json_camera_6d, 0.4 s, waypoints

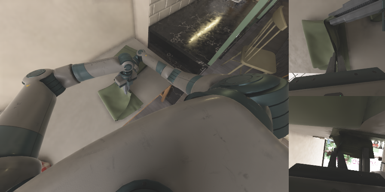R -201 -131 721, -69 72 -11, 71 63 -31, 5. L -128 -29 692, -14 53 83, 74 -51 45, 6. Base. Head -28 65. Camera 687, 0 -42 -91
{"right": {"position": [-0.201, -0.131, 0.721], "rotation": [0.151, 0.290, 0.945, 0.710, 0.634, -0.308], "gripper": 0.005}, "left": {"position": [-0.128, -0.029, 0.692], "rotation": [-0.662, -0.679, 0.319, 0.736, -0.506, 0.450], "gripper": 0.006}, "base": [0.000, 0.000, 0.000], "head": [-0.481, 1.131]}

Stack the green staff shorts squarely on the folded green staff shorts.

{"right": {"position": [-0.189, -0.136, 0.736], "rotation": [0.165, 0.278, 0.946, 0.700, 0.643, -0.311], "gripper": 0.000}, "left": {"position": [-0.116, -0.033, 0.707], "rotation": [-0.662, -0.680, 0.315, 0.733, -0.499, 0.463], "gripper": 0.005}, "base": [0.000, 0.000, 0.000], "head": [-0.481, 1.131]}
